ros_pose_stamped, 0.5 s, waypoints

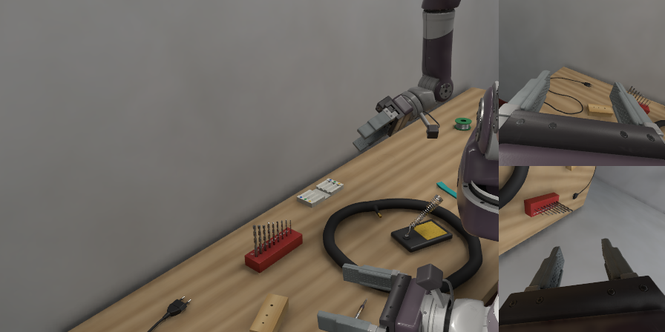R 403 -149 256, 51 79 -35, -35 55 76, 60. L 246 367 252, 100 5 -7, 5 -100 7, 94. Camera 13 945 796, 48 -75 -46, -86 -51 -7
right_pose: {position: {x: 0.4034, y: -0.1493, z: 0.2564}, orientation: {x: -0.025, y: 0.820, z: 0.472, w: 0.323}}
right_gripper: {position: 0.0600}
left_pose: {position: {x: 0.2460, y: 0.3671, z: 0.2516}, orientation: {x: 0.730, y: 0.042, z: 0.682, w: 0.007}}
left_gripper: {position: 0.0940}

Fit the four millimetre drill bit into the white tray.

right_pose: {position: {x: 0.4309, y: -0.1271, z: 0.2364}, orientation: {x: -0.376, y: 0.753, z: 0.327, w: 0.428}}
left_pose: {position: {x: 0.2454, y: 0.3672, z: 0.2519}, orientation: {x: 0.730, y: 0.041, z: 0.682, w: 0.007}}
